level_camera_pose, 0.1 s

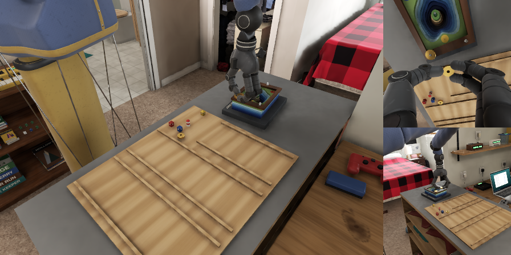R 155 469 744, -1 100 1, 48 1 -88, 12, tips 0 -19 158, 15 16 160, -15 16 160. Camera 1438, -2 63 78, 100 4 0
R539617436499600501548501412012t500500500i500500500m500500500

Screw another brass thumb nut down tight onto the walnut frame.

R551618436501600501553500415000t500504498i500497499m500496499
